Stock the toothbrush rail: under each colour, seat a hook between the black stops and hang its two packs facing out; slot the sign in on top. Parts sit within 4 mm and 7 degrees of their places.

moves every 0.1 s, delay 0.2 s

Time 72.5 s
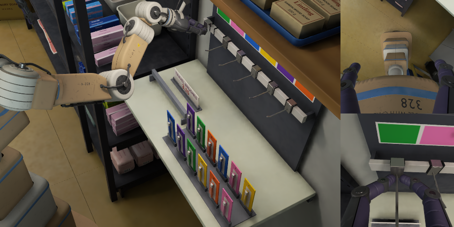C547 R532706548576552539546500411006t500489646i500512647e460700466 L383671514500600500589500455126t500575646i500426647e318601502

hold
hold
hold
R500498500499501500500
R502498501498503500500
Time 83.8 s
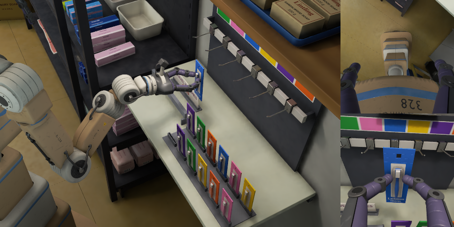C547 R523715493588520544545500410015t500484646i500516646e431735424 L383671514500600500589500455126t500575646i500426647e318601502

R507513506
R502507502
R500502500500500501500
hold
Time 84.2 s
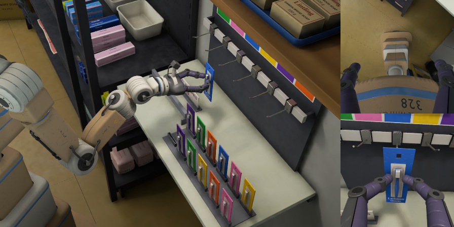C547 R531723499588520543544500410015t500484646i500516646e434734428 L383671514500600500589500455126t500575646i500426647e318601502

R498498500500500500500
hold
hold
R501497501
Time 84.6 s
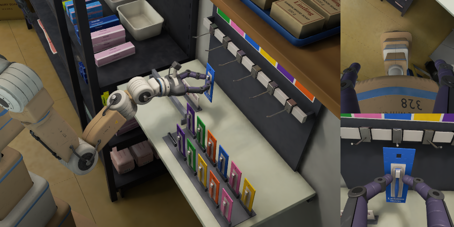C547 R531724499588520544544500410015t500484646i500516646e435734429 L383671514500600500589500455126t500575646i500426647e318601502

R505495503500499499500
R507494504
R508494505
R508496505
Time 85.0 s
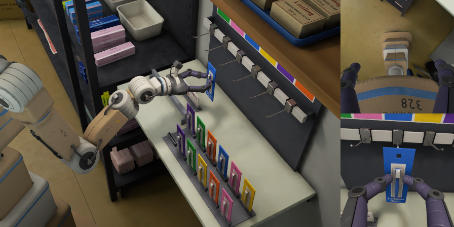C547 R533723500588520544545499411015t500484646i500516646e436733429 L383671514500600500589500455126t500575646i500426647e318601502

R508497505
R506497504
R505498503
R506499503
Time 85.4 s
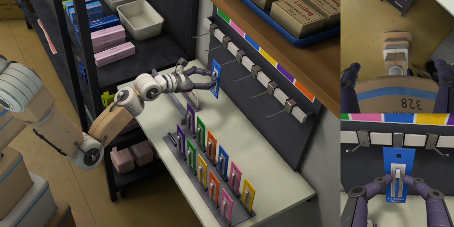C547 R537722503587520544545499411015t500484646i500516646e439732432 L383671514500600500589500455126t500575646i500426647e318601502

R506500503
R505502503i500496499
R506501504
R509499505
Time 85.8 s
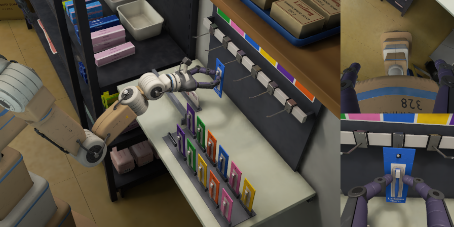C547 R540723504588520544545499411015t500484646i500516646e441731433 L383671514500600500589500455126t500575646i500426647e318601502

R512499507
R514498508
R515497508
R513498507e513491508
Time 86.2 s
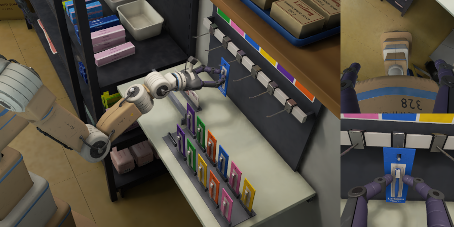C547 R544724507588520544545499411016t500484646i500516647e443729436 L383671514500600500589500455126t500575646i500426647e318601502

R508499505
hold
R499498500
hold
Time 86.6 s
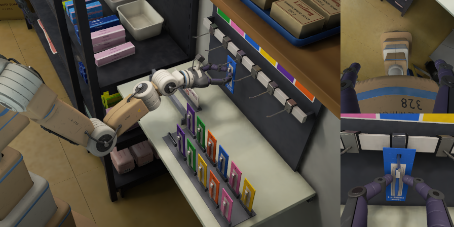C547 R550724509588520544545499411016t500484646i500516647e448726440 L383671514500600500589500455126t500575646i500426647e318601502

hold
R499499500
R500500500t500503499i500497499
Rt500501500i500499500
Rt500499500i500501500
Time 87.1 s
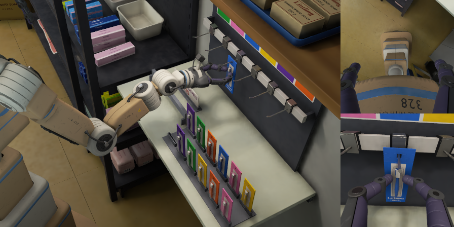C547 R550724510587520544545499411016t500484646i500516647e448726440 L383671514500600500589500455126t500575646i500426647e318601502

Rt500496500i500503500
Rt500495500i500505500
Rt500494500i500505500
Ri500503500
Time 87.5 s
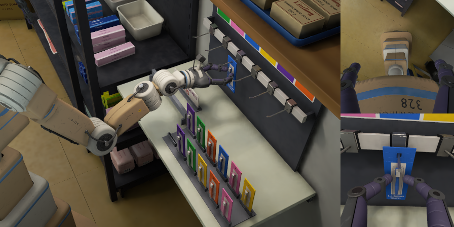C547 R550725510587520544545499411019t500483646i500518647e448726440 L383671514500600500589500455126t500575646i500426647e318601502

Rt500498500
hold
hold
R492498496
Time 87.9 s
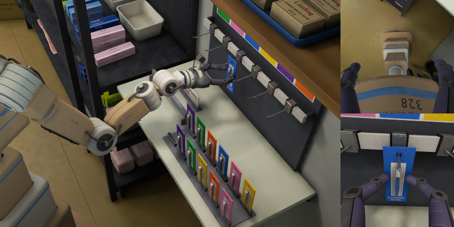C547 R550725510587520544545499411028t500477646i500522647e448726440 L383671514500600500589500455126t500575646i500426647e318601502

R485499492
R473500485
R464501477
R459505469
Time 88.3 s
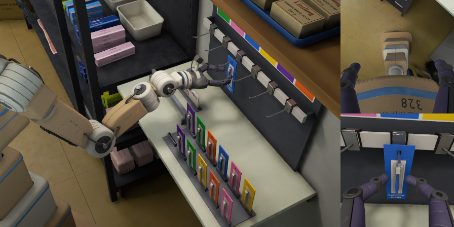C547 R547725508587520544545500411028t500477646i500522647e446727438 L383671514500600500589500455126t500575646i500426647e318601502

R459509463500500499500e468513459
R461512459e467509455
R462513457501500499500e465505454
R464513457
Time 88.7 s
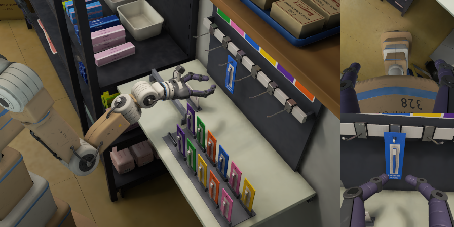C547 R532727497587520544546499411028t500477646i500522647e434734425 L383670514500600500589500455126t500575646i500426647e318601502

R464513458
R463513457500500499500
R464513458
R465515458501500499500
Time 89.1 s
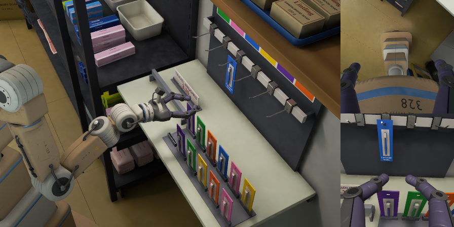C547 R517733479587519545546500411028t500477646i500522647e418734406 L383671514500600500589500455126t500575646i500426647e319601502

R467519460
R477527470
R488533482
R497530492
